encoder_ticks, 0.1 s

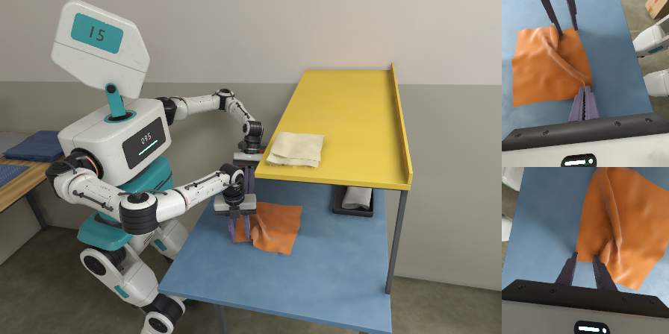R joints 90 17 -100 90 93 -76 -37, 451 -12 20, -2 8 -100, 94 33 1, 37. L joints 63 68 -73 117 97 -64 -41, 399 190 31, 5 -49 -87, -99 -11 1, 2. Torso joints 289. Base. Camera 887 -815 841, -36 77 -52, 92 37 -9
3070,2237,914,3070,3101,1183,1632,37,2765,2826,1214,3378,3148,1320,1576,2,289,0,0,2048

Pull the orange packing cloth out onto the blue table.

3059,2230,909,3060,3092,1190,1630,37,2765,2826,1214,3377,3149,1319,1575,0,289,0,0,2048
